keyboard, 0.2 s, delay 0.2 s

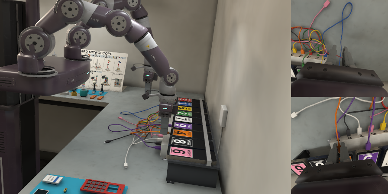R 108 424 1065, 1 100 0, 16 0 99, 12. L 42 385 1492, 0 100 0, 15 0 99, 22. Base. Camera 523, 2 26 96, 100 -8 0

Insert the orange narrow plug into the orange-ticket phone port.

R> d4 f1 x12
